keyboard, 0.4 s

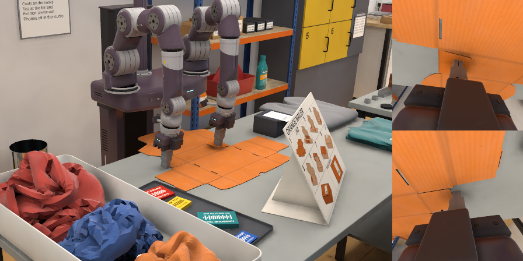R -84 717 1612, -11 99 11, -68 0 -73, 0. L 105 707 1814, -12 99 11, -69 0 -72, 0. Base. Camera 731, 1 34 94, 100 -3 0

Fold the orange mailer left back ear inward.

R> d2 f1 w3 L> z5
